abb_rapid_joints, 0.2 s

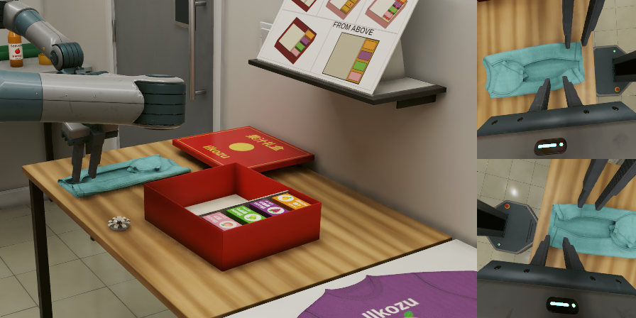R joints 88 35 -99 128 -97 63 -1, 451 -33 57, -2 35 -94, 100 7 1, 33. L joints 99 39 -110 122 -90 54 -4, 508 75 74, 3 -36 -93, -100 -8 -1, 32. Torso joints 706. Base. Camera -193 -1679 714, 53 78 -33, 83 -55 2
T_ROB_R: MoveAbsJ [88.5,34.8,-99.0,127.8,-97.4,62.6,-0.6], vmax, fine, tool0;
T_ROB_R: g_MoveTo 33.1;
T_ROB_L: MoveAbsJ [99.3,38.9,-109.5,122.3,-90.4,53.7,-3.6], vmax, fine, tool0;
T_ROB_L: g_MoveTo 32.4;
Set_torso [705.7];
Set_base [0.0,0.0,0.0];

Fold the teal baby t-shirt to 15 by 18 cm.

T_ROB_R: MoveAbsJ [87.7,35.5,-99.1,127.8,-97.9,61.9,-1.2], vmax, fine, tool0;
T_ROB_L: MoveAbsJ [98.4,39.3,-110.1,128.0,-95.1,53.6,2.9], vmax, fine, tool0;
Set_base [0.1,0.0,0.0];
